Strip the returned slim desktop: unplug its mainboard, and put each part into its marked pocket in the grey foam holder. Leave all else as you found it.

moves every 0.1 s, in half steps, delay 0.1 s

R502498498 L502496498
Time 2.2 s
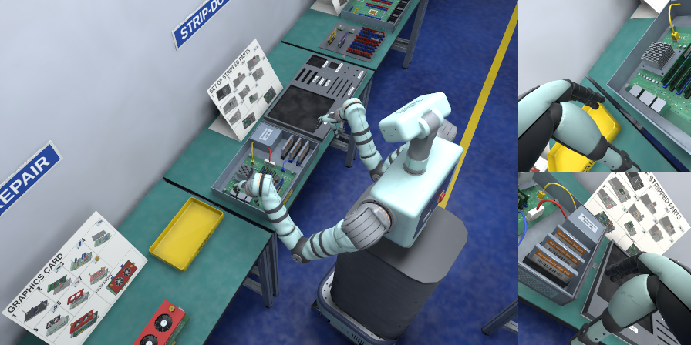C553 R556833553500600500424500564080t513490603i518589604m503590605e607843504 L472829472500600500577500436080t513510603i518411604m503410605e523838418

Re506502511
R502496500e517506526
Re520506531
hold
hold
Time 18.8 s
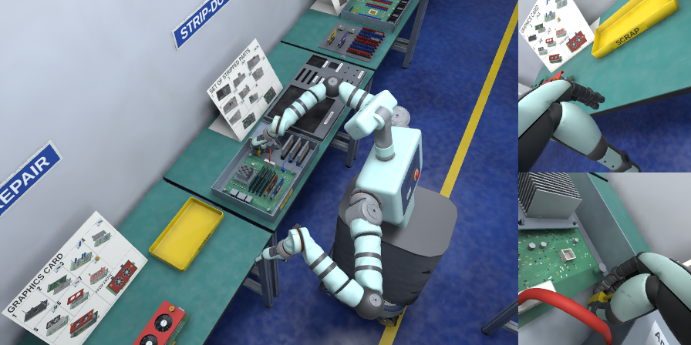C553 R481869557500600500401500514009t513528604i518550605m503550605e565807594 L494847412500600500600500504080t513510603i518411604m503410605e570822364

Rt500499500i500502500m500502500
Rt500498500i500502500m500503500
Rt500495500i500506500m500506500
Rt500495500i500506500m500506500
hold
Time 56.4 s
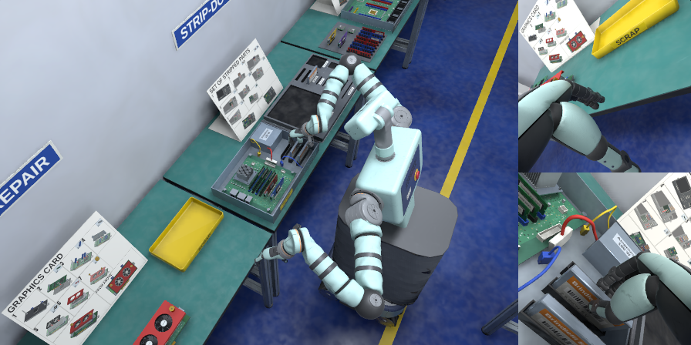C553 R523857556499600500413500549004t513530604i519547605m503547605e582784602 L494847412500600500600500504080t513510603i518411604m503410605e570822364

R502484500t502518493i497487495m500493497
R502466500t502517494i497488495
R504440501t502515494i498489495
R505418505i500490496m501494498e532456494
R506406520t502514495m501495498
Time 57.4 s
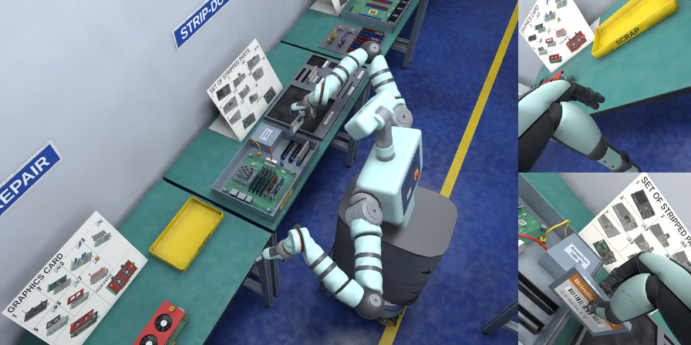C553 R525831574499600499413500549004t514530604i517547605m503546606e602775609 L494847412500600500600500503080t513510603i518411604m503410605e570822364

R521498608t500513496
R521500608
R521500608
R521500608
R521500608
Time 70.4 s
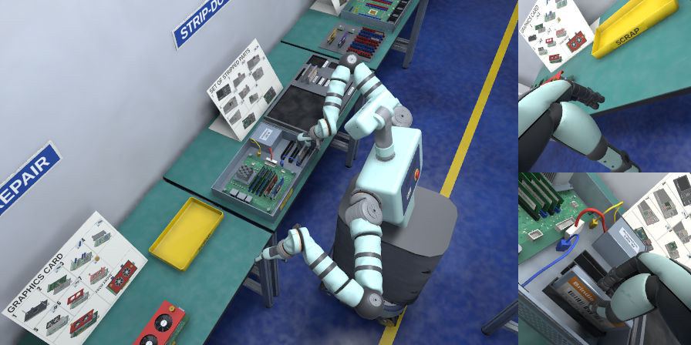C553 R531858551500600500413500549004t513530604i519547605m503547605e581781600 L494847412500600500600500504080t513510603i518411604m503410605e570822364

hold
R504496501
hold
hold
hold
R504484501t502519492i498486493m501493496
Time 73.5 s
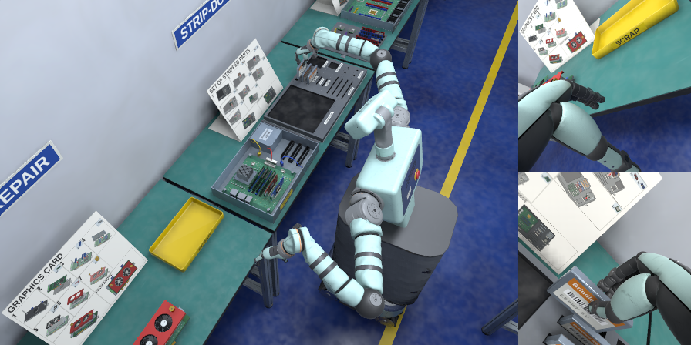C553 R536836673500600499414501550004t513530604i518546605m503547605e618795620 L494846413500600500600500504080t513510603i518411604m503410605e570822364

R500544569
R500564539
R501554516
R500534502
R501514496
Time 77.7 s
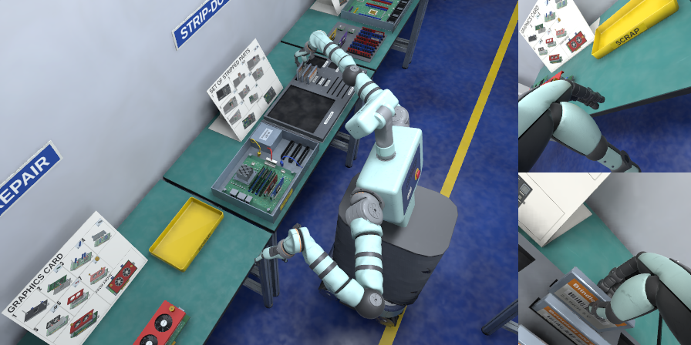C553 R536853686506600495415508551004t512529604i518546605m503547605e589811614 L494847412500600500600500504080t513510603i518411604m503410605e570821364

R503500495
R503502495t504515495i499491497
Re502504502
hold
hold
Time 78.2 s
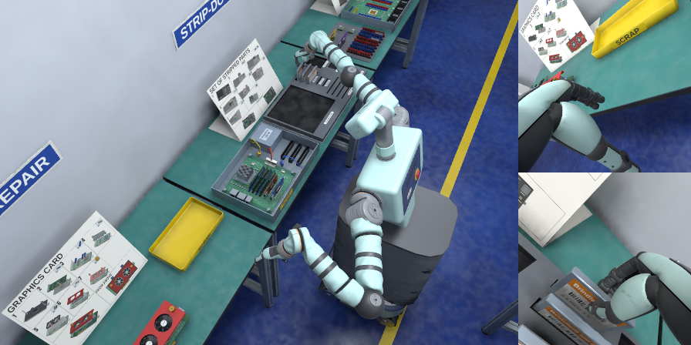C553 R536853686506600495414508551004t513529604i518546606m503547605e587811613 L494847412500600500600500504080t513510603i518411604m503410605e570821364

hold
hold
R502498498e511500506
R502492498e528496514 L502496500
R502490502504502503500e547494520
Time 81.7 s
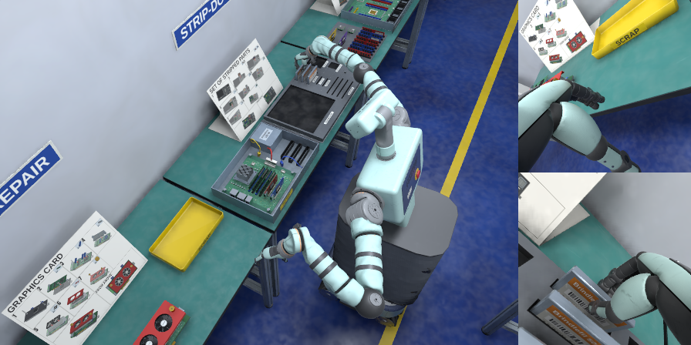C553 R535858687498600497415499552004t513530605i518546606m503547605e602813620 L494846412500600500600500504080t513510603i518411604m503410605e570821364

hold
Rt502511496i499492497m501498499
Rt501504499i500497499m500499500
Rt500499500i500501500m500501500
Rt500499500
Rt500498500i500502500m500502500
Rt500498500i500503500m500503500
R503496496t500495500i500507500m500506500
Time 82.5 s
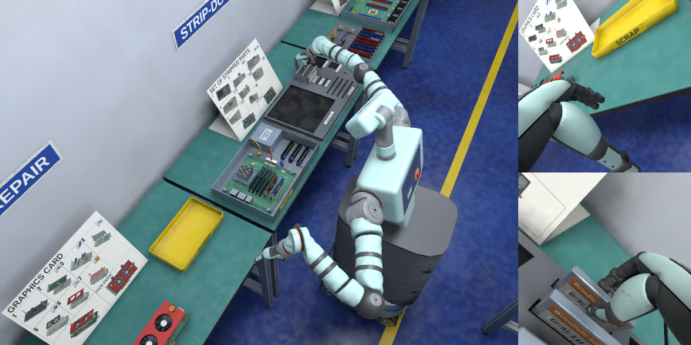C553 R535859687498600497415499552008t512527605i518548606m503549605e602813620 L494846413500600500600500504080t513510603i518411604m503410605e570821364

hold
Rt500498500
R502494498
R502482498t500501500
R501466494
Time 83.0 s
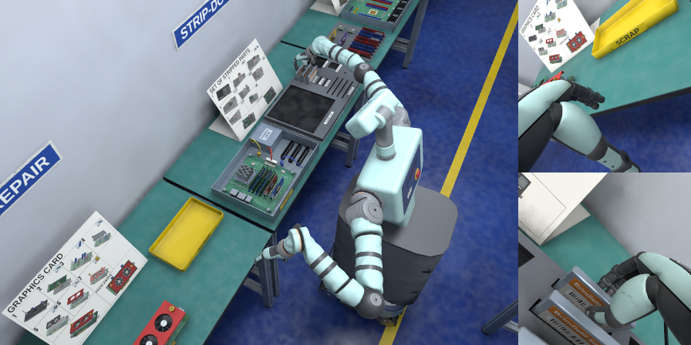C553 R535858687498600497415499552018t512523605i518555606m503554605e602813620 L494846413500600500600500504080t513510603i518411604m503410605e570821364

R499446484
R496432469
R489450434
R481478402e562458506
R478494389
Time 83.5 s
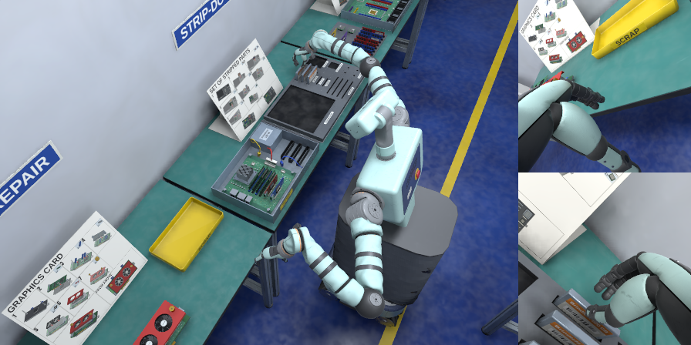C553 R534846679498600498415499552018t512524605i518555606m503555605e611805621 L494846413500600500600500504080t513510603i518411604m503410605e570821364

R476498387498498500500
R476498387
R476498389
R476496389
R476498389
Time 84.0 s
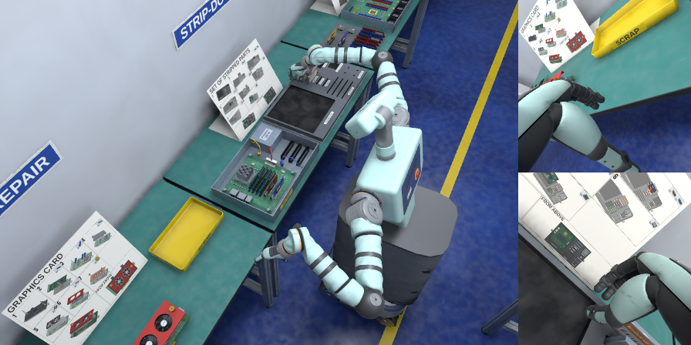C553 R527846649498600498414499552018t512524605i518555606m503555605e620797621 L494846413500600500600500504080t513510603i518411604m503410605e570821364

R476498389e477482493
R476498389500498498500e467484493
R476496389e461488492
R476496389
R478498389
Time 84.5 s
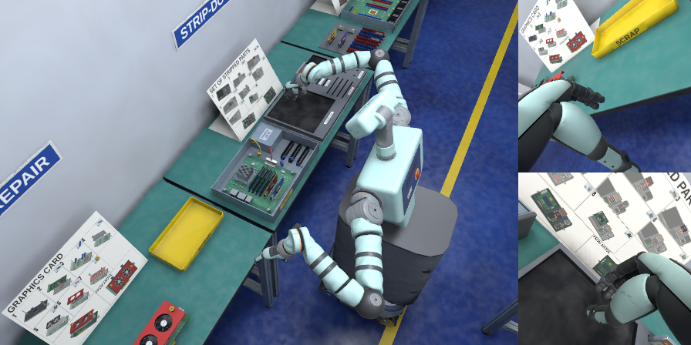C553 R520846618499600499414499551018t512524605i518555606m503555605e614793619 L494846412500600500600500504080t513510603i518411604m503410605e570821364

R477498391
R477498391
R477496391
R477496391
R477498391500498500500
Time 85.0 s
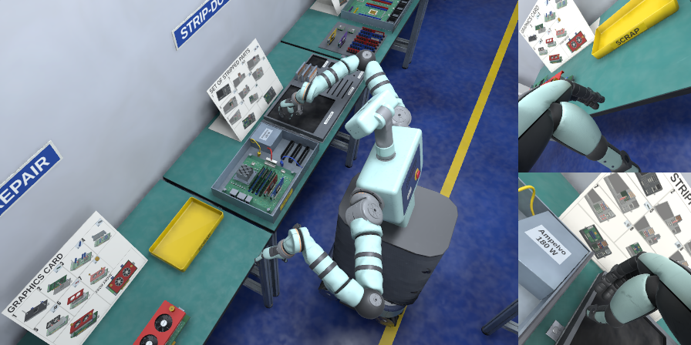C553 R513846588499600499414500551018t512524605i518555606m503555605e598790614 L494846412500600500600500504080t513510603i518411604m503410605e570821364

R477498391
R477496391e423480439
R477496391
R478496389
R477498391
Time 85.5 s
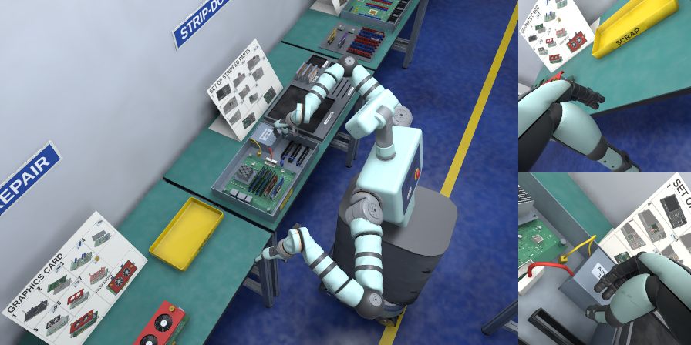C553 R506846557499600499414500550018t512524605i518555606m503555605e577785599 L494846412500600500600500504080t513510603i518411604m503410605e570821364

R477498393
R477496393500498500500
R479496392
R479496392
R479498394
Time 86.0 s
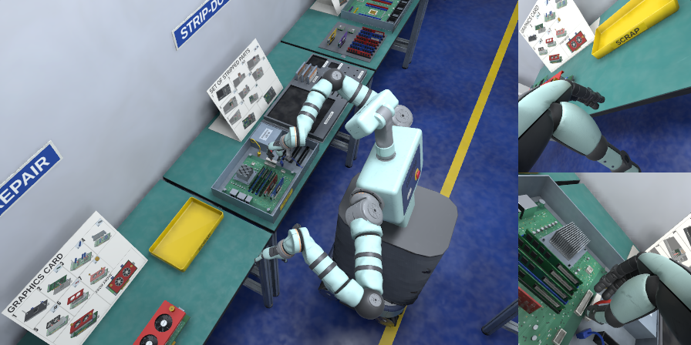C553 R499846527500600500413500550018t512524605i518555606m503555605e561783575 L494847412500600500600500504080t513510603i518411604m503410605e570821364

R482510409
R486522428
R492528460
R498526489
R502514502
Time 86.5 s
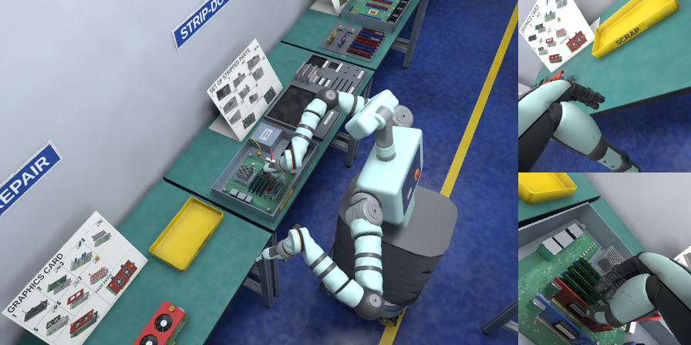C553 R494850504500600500413500550018t512524605i518555606m503555605e553787555 L494847412500600500600500504080t513510603i518411604m503410605e570821364

R504504503
hold
hold
hold
hold
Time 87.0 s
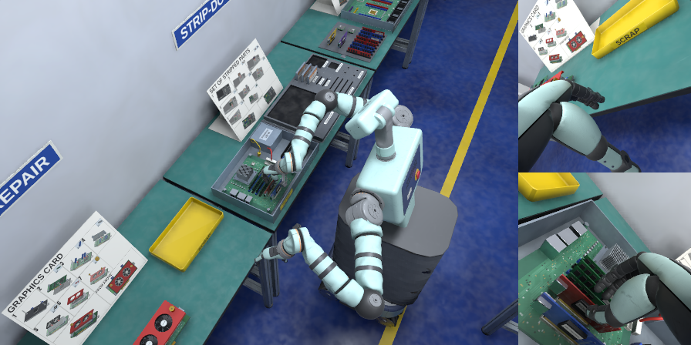C553 R494853504500600499413500550018t512524605i518555606m503555605e553788555 L494847412500600500600500504080t513510603i518411604m503410605e570821364

R503496505
R503496507
hold
hold
R504504501502500500500
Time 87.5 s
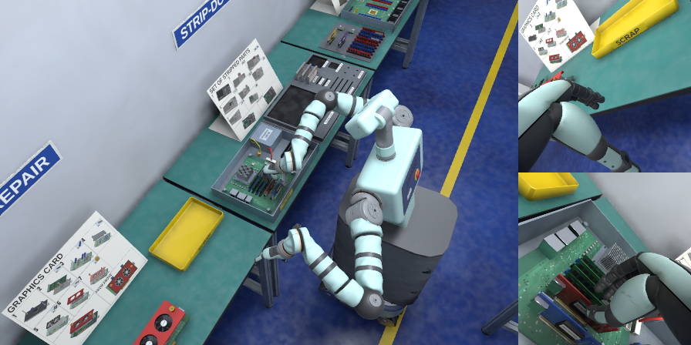C553 R494853505500600499413500550018t512524605i518555606m503555605e553788556 L494847412500600500600500504080t513510603i518411604m503410605e570821364

R504512501
R504518501
R504522501
R504522501
R502516500
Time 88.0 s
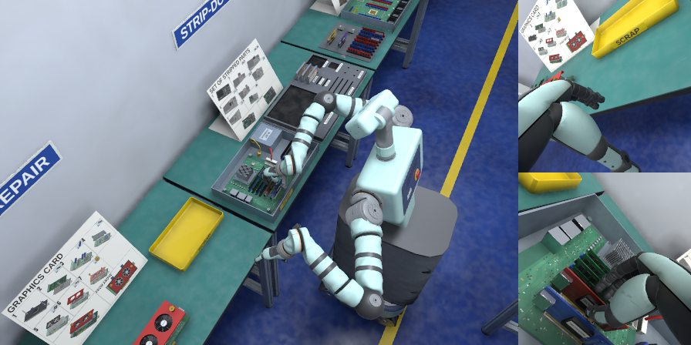C553 R494858505500600500413500550018t512524605i518555606m503555605e552791555 L494847412500600500600500504080t513510603i518411604m503410605e570821364

R502508502
hold
R504496501
Rt500503500i499495499m500497500
Rt500506500i499493499m500495500
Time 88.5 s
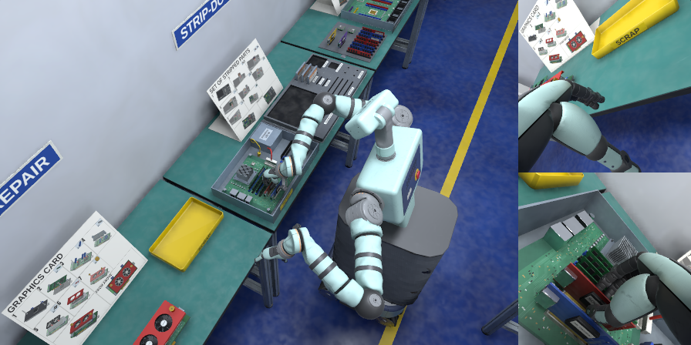C553 R494860505500600500413500550017t512525605i518555606m503554605e552792555 L494847412500600500600500504080t513510603i518411604m503410605e570821364

R502498500m500495500
Rt500506500i500495500m500495500
Rt500501500i500501500m500495500
Rt500502499i500499500m500499500
Rt501510496i500494497m500498498
Rt502518493i500489496m500495497
Rt503523490i499486494m501493496
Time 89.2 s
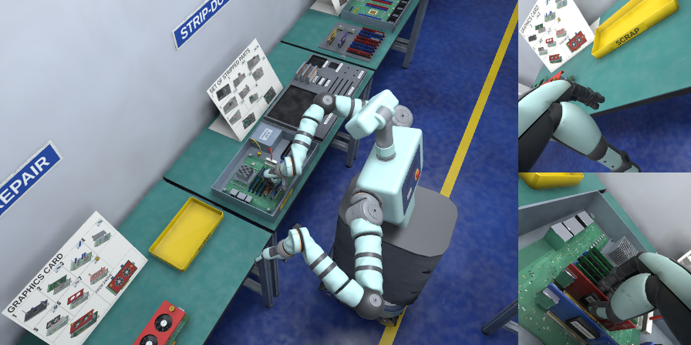C553 R494860505500600500413500550006t512530604i518548605m503549605e552792555 L494847412500600500600500504080t513510603i518411604m503410605e570821364

Rt503522491
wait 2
R504492501
R504488501
R502486502
R502482502
R504482501
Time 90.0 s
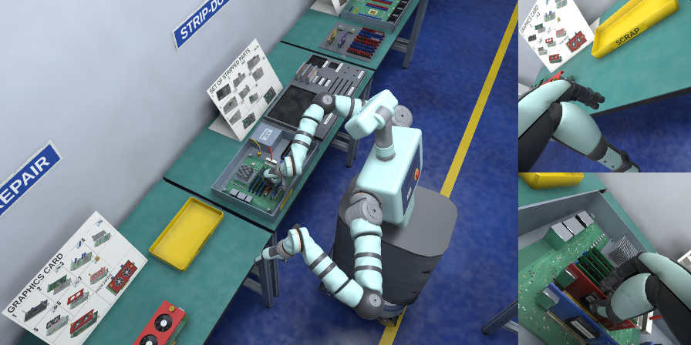C553 R494860505500600500413500550004t513531604i516548605m504549605e552792555 L494847412500600500600500504080t513510603i518411604m503410605e570821364

hold
hold
hold
hold
hold
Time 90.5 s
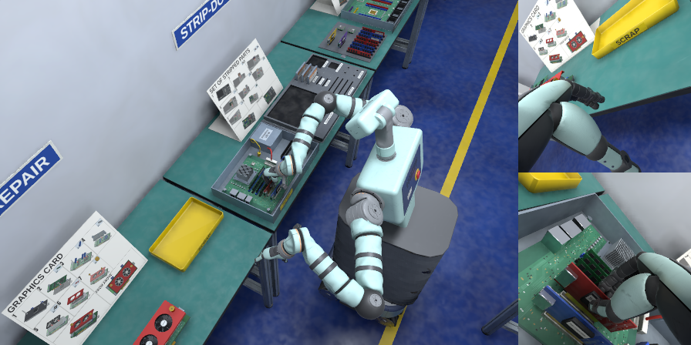C553 R494858505500600500413500550004t513531604i516548605m504549605e552791555 L494846412500600500600500504080t513510603i518411604m503410605e570821364

R504498501
R504498499
hold
hold
R502484502t502519492
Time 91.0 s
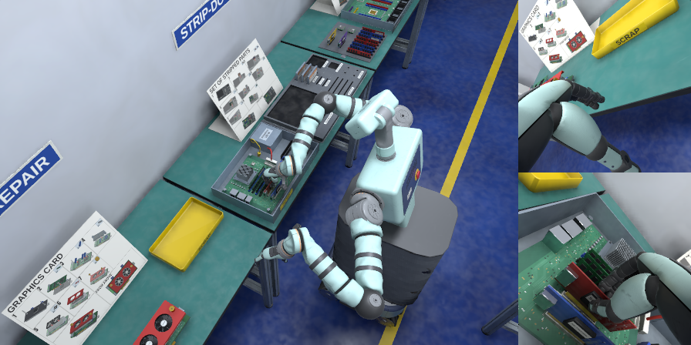C553 R494858505500600500413500550004t513531604i516548605m504549605e552791555 L494847412500600500600500504080t513510603i518411604m503410605e570821364

R504466503t502517493i501488495
R508440510t501516494i501489496m499495498
R512422523t501515494i500490496
R520424551
R531442580t501514495i499491497
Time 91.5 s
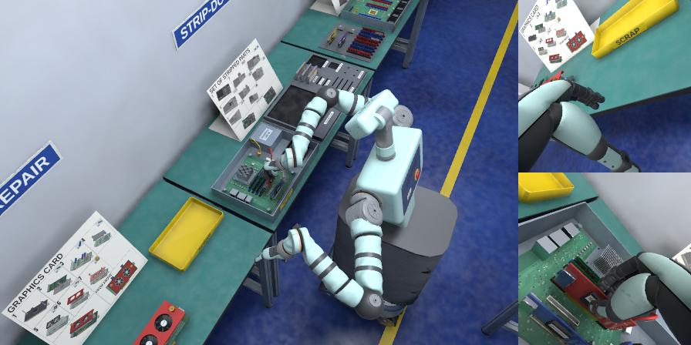C553 R495847508499600500413499550005t512531604i518548605m503549605e555784558 L494847412500600500600500503080t513510603i518411604m503410605e570821364

R535468597m501495498
R538488604
R540498606
R542500606
R542500606t502513495
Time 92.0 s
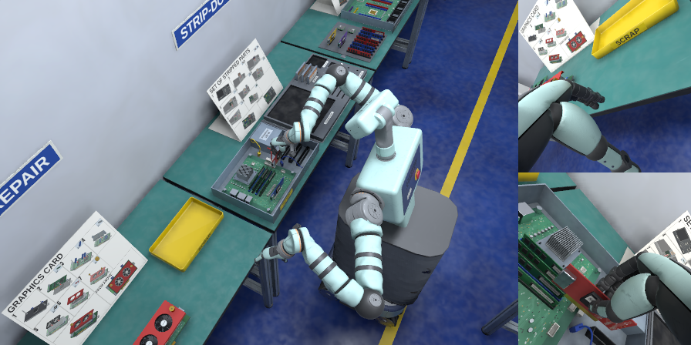C553 R504839533499600500413499549005t512531604i518548605m504549605e567778582 L494847412500600500600500503080t513510603i518411604m503410605e570821364

R542500604
R544500605
R544500607i499492497
R544500607
R546500605
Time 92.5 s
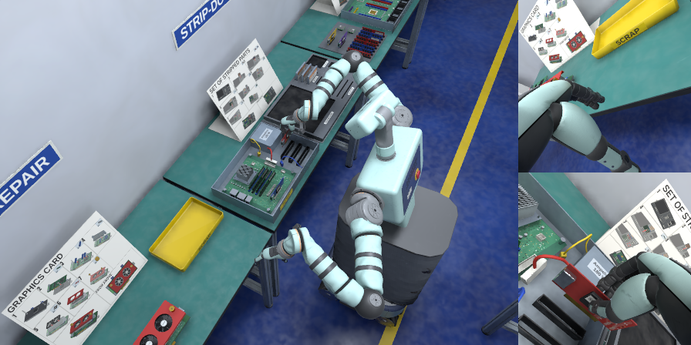C553 R515840562499600500413499549005t512531604i518548605m504549605e586782605 L494847412500600500600500503080t513510603i518411604m503410605e570821364

R546500603
R546500603
R547500601
R547498601
R549498600
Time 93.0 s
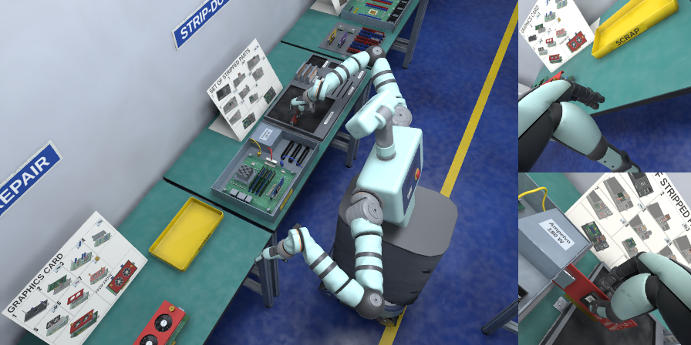C553 R527840591499600500413499550005t512531604i518548605m504549605e612788617 L494846412500600500600500503080t513510603i518411604m503410605e570821364

R551500600500502498500
R551500600
R551498600
R551498598
R551498598
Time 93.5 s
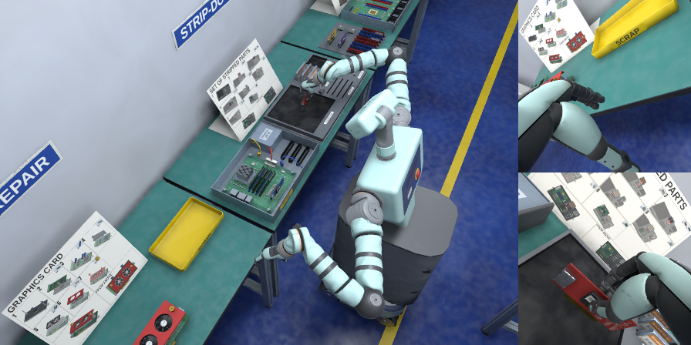C553 R540841619500600500413500550005t512531604i518548605m504549605e635792619 L494846412500600500600500503080t513510603i518411604m503410605e570821364

R553498599
R554500597
R554500597
R554498597
R554500597
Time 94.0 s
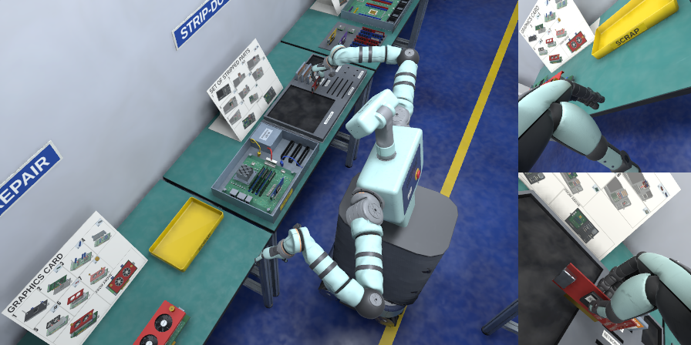C553 R554842646500600500413500550005t512531604i518548605m504549605e646793616 L494846413500600500600500503080t513510603i518411604m503410605e570821364

R551508590
R543532572
R529552549
R516548524
R505532505
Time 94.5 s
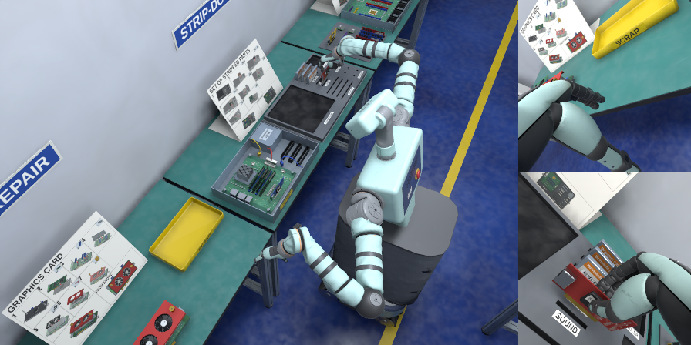C553 R566849668500600500413500550005t512531604i518548605m504549605e647795617 L494846413500600500600500504080t513510603i518411604m503410605e570821364

R500514498
hold
hold
R502496498
hold
R502498498499502504500
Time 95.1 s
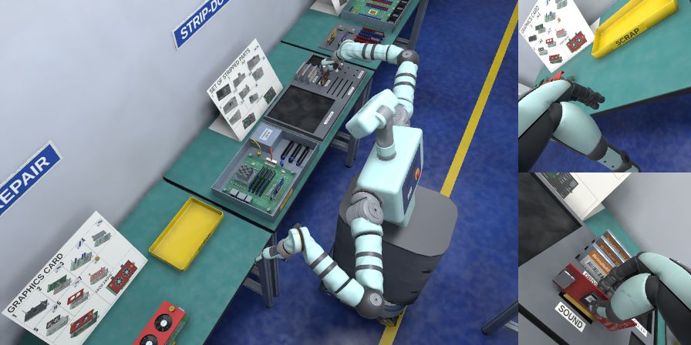C553 R567854669500600500414500550005t512531604i518548605m504549605e647796617 L494846413500600500600500504080t513510603i518411604m503410605e570821364

R504500499498502508500
R504502499498502510500t503513496i499491496
R504502499498502510500
R502504498499500506500
R500506498
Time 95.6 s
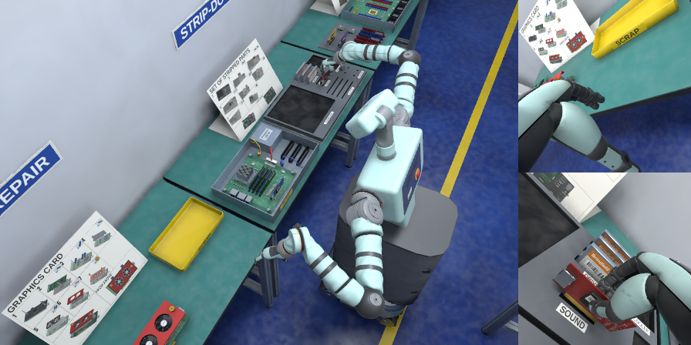C553 R567855669494600499415495552005t513530605i518548605m504548605e648795617 L494846413500600500600500504080t513510603i518411604m503410605e570821364

R500506498
R502504498
R502506498
R502506498
R500506498
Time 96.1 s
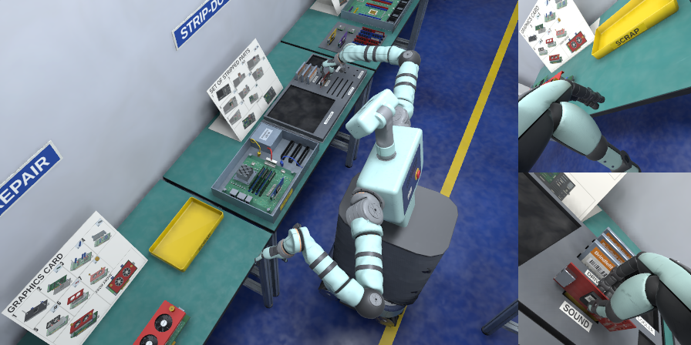C553 R567857669493600499414494552005t513530605i518548605m504548605e648796617 L494846413500600500600500504080t513510603i518411604m503410605e570821364

R500504498
hold
hold
R502502500
hold
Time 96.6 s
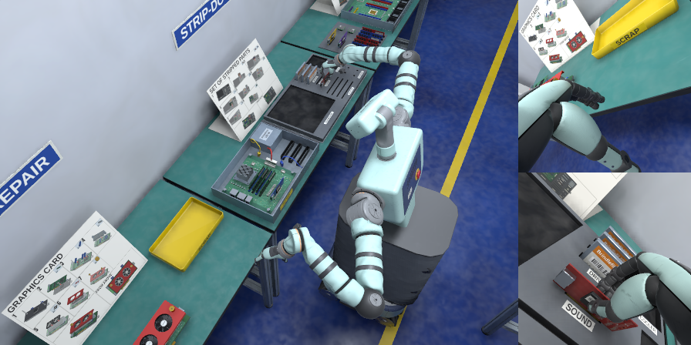C553 R567858669493600499414494552005t513530605i518548605m504548605e648796617 L494846412500600500600500504080t513510603i518411604m503410605e570821364

Rt501510497i500494498m500497499
R502500500t500503499i500498499m500499499
Rt500499500i500501500m500501500
Rt500499500i500501500m500501500
Rt500498500i500502500m500502500
R502498498t500498500i500502500m500503500
R502496498t500494500i500506500m500506500
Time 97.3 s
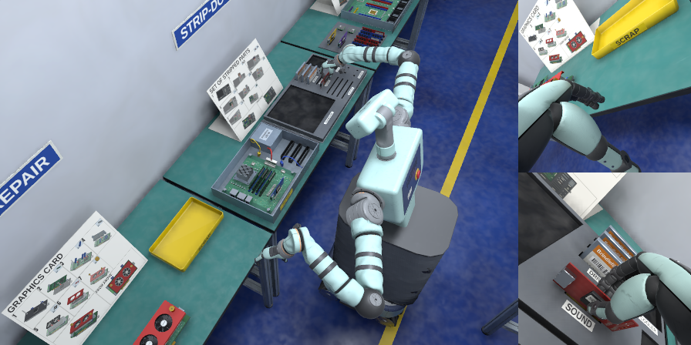C553 R567859669493600499414495552009t513528605i518550605m504550605e648796617 L494846413500600500600500504080t513510603i518411604m503410605e570821364

hold
Rt500497499
hold
hold
R500496498
R501496496
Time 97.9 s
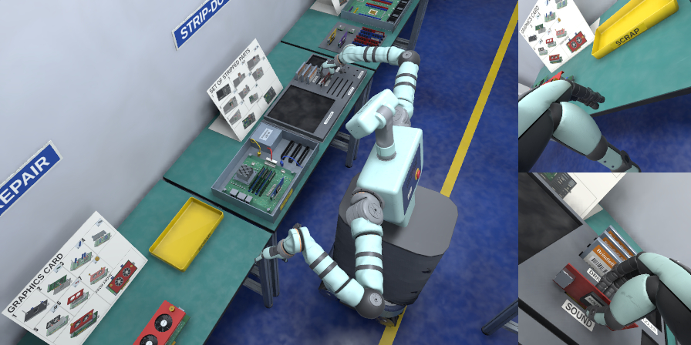C553 R567858669493600499414495552019t513523604i518555605m504556605e648796617 L494846413500600500600500504080t513510603i518411604m503410605e570821364

hold
R500496498
hold
hold
R502484498
R500468498
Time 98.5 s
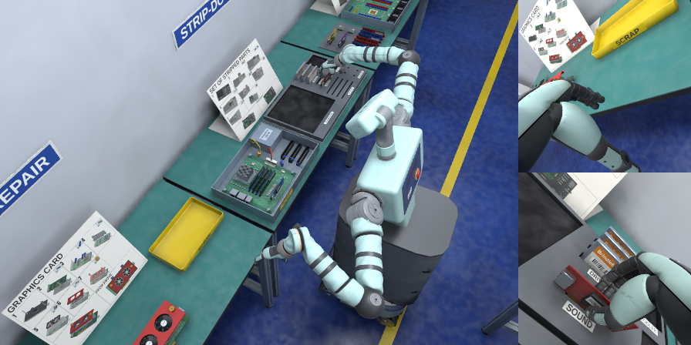C553 R567858668493600499414495551020t513523604i518555605m504556605e648796617 L494846413500600500600500504080t513510603i518411604m503410605e570821364

R496446489
R487432475t500501500i500499500m500499500
R470450445t500504500i500498500
R454476417t500501500i500499500
R446492405500500498500t500505499i500497499m500498500
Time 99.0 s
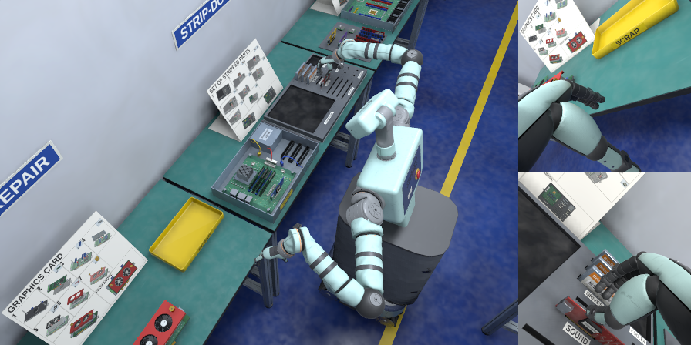C553 R562846660493600499415494552017t513525604i518554605m504555605e650794615 L494846413500600500600500504080t513510603i518411604m503410605e570821364

R444496405t500498500i500501500m500501500
R444496405t500498501m500500501
R446496403498498500500
R451498402
R451498402
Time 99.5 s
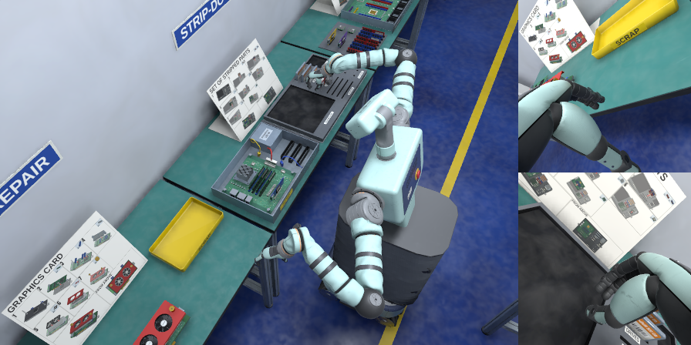C553 R546845633494600499414496551018t513524605i518555605m504555606e644794617 L494846413500600500600500504080t513510603i518411604m503410605e570821364

R451498402500500498500e438498512
R451498402
R453496401
R455496401
R457498399
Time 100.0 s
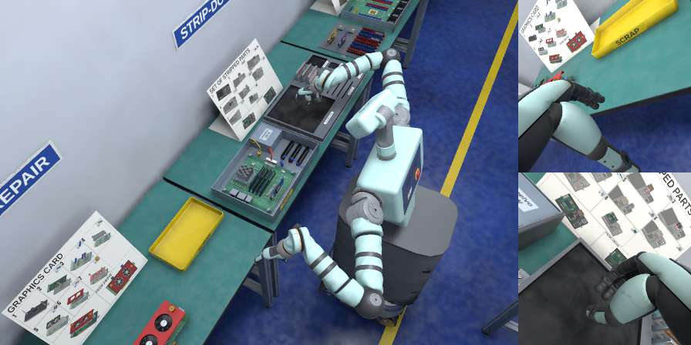C553 R533846606495600500414496551018t513524605i518555605m504555606e627795620 L494846412500600500600500504080t513510603i518411604m503410605e570821364

R460498398500498498500
R460496398e404492482
R462496398e403484474
R464498397
R466498397
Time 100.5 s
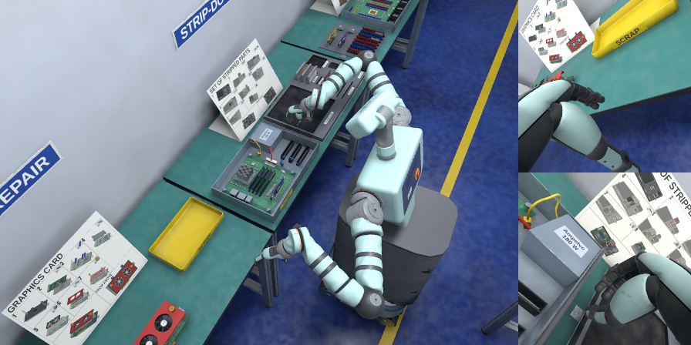C553 R521846578497600500414497551018t513524605i518555605m504555606e602793616 L494847412500600500600500504080t513510603i518411604m503410605e570821364

R468496398498500500500
R470498396498500498500
R473496394
R473496394500498500500
R474496395
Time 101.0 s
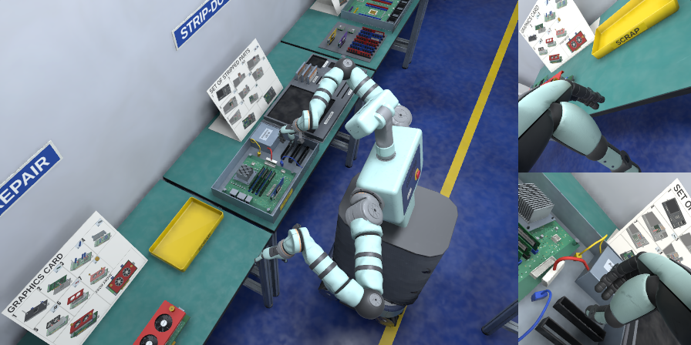C553 R512845549498600500414499551018t513524605i518555605m504555606e577788600 L494847412500600500600500504080t513510603i518411604m503410605e570821364

R474496397
R476498395
R478498396500500500500
R478496396
R478498398498498500500
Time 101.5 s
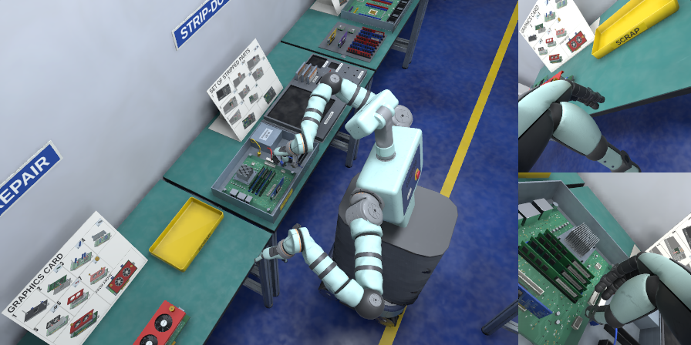C553 R505846519499600501414499551018t513524605i518555605m504555606e560785575 L494847412500600500600500504080t513510603i518411604m503410605e570821364

R481510411
R488522430
R495528464
R500526492
R502514502
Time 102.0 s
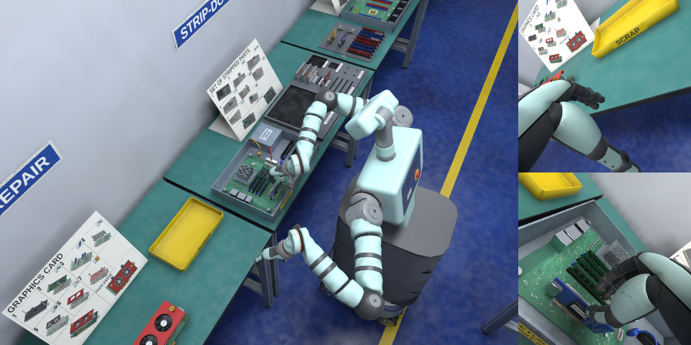C553 R501851501500600501413500550018t513524605i518555605m504555606e553788555 L494847412500600500600500504080t513510603i518411604m503410605e570821364

hold
hold
hold
hold
hold
R504496503
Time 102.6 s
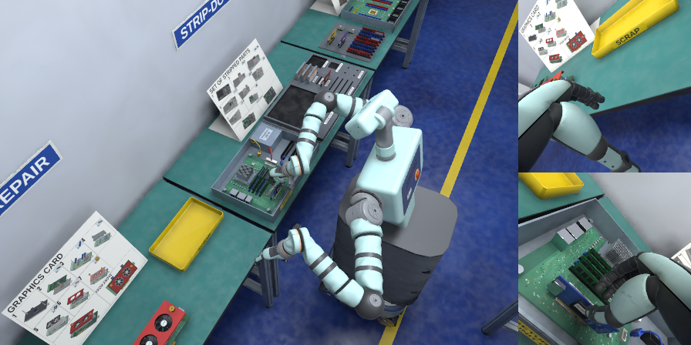C553 R500853501500600500413500550018t513524605i518555605m504555606e553790555 L494847412500600500600500504080t513510603i518411604m503410605e570821364

hold
R504496503
hold
hold
R504506501
R504514501
